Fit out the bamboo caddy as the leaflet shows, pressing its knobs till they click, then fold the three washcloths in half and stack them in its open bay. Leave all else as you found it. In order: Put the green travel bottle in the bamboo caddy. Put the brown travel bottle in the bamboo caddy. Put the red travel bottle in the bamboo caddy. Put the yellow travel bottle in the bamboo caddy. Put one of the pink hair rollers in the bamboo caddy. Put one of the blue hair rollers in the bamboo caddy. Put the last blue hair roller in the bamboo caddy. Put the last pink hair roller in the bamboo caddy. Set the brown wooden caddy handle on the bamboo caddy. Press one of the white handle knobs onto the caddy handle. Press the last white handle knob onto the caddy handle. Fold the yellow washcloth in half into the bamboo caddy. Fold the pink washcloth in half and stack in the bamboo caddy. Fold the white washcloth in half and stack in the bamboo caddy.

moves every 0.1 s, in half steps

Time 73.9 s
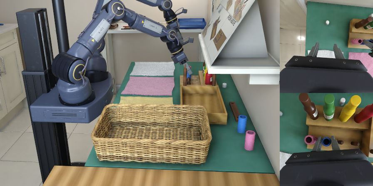C522 R557634646549587503506500400030e464548617 L554608707542591495488500401049e459523696

hold
R498498500500500500500
hold
hold
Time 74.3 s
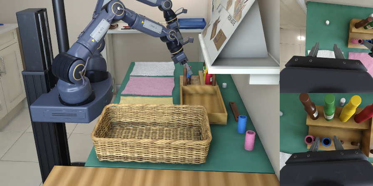C522 R557634646549587502506500400046e463548617 L554608707542591495488500401049e459523696

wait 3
R492488498
R484476495
R474464493
R467458485
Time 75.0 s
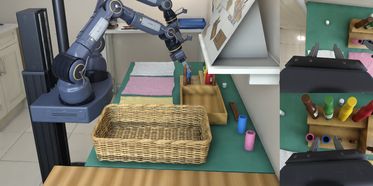C522 R555630645549587503506500400046e460544616 L554608707542591495488500401049e459523696

R453460466e455454486
R440464447e447446478
R433468437e445442466
R433472431500502500500e448444458
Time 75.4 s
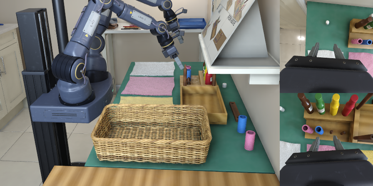C522 R543623636549587503506500400046e449533611 L554608707542591495488500401049e459523696

R450478420500506496500
R464484408498510494500
R478490399498514492500
R487492393498516490500
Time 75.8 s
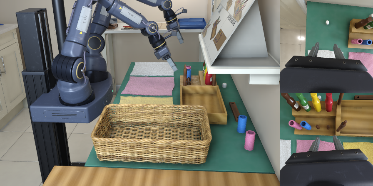C522 R535619617553585499499500400046e441524603 L554608707542591495488500401049e459523696

R491492391499518488500
R493492394499518488500
R501494394499518488500
R513496398499518488500
